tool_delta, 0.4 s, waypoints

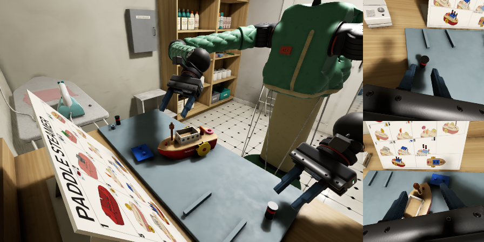R -26 249 523, -41 62 -66, -85 -1 52, 72. L 241 340 270, -71 64 -29, -38 0 93, 35. Camera 1300, 0 48 88, 100 -1 0

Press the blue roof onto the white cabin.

R517569531541502469500 L500500500500500500500
